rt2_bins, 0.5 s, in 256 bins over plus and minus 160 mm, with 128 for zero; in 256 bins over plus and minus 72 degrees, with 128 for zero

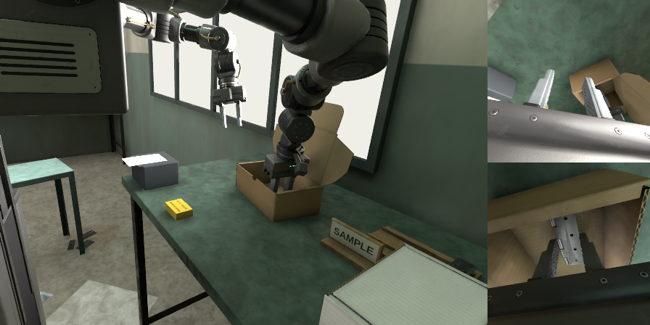R 524 21 35, 0 17 -98, -100 1 0, 32. L 512 329 171, -1 -34 -94, 76 -62 22, 44. Base. Camera 95 -570 372, 44 84 -33, 89 -45 6

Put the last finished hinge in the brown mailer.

0 128 128 149 128 128 128 145 128 128 128 128 128 128 153 128 128 128
